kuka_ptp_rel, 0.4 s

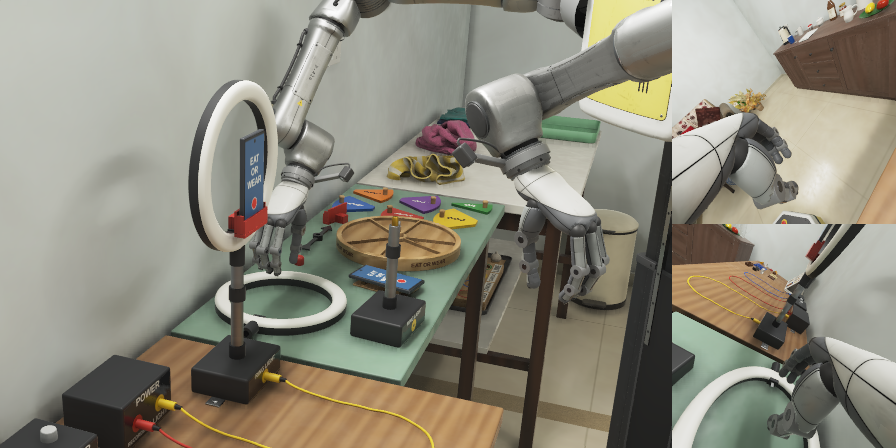R joints 77 56 -123 82 -138 -6 -123, 604 -288 887, 2 6 -100, 76 64 5, 55, tips 13 15 134, 24 86 136, 6 85 136, -11 86 131. L joints 83 62 -101 137 93 -98 -151, 423 291 1066, 0 0 -100, 48 -88 0, 34, tips 14 -26 134, 25 -75 135, 7 -76 135, -11 -76 131. Torso joints 894. Base. Camera 1034 1139 1490, -33 -88 -33, -94 34 4

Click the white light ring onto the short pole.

R: PTP_REL {A1 2.17, A2 -13.89, A3 -8.38, A4 -16.43, A5 4.99, A6 0.01, A7 13.84}
R: GRIP(33.5)
R: SET_thumb({thumb_x 1.5, thumb_y 17.2, thumb_z -2.0})
R: SET_index({index_x 0.0, index_y -12.7, index_z -1.0})
R: SET_middle({middle_x 0.0, middle_y -6.8, middle_z -1.0})
R: SET_ring({ring_x 0.0, ring_y -1.5, ring_z 0.0})
L: PTP_REL {A1 0.04, A2 0.01, A3 0.01, A4 0.18, A5 0.03, A6 -0.01, A7 0.19}
L: GRIP(33.3)
